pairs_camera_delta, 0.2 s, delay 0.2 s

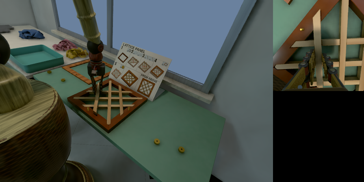R -242 -3 846, -12 81 57, 98 2 18, 17. Base. Camera 567, 12 -81 -57

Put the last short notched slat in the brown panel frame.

position x=+0 y=+2 z=+2 rotation rx=+0.2 ry=+0.0 rz=+0.0 grip=-9 | base forward=+0 left=+0 turn_left=+0.0
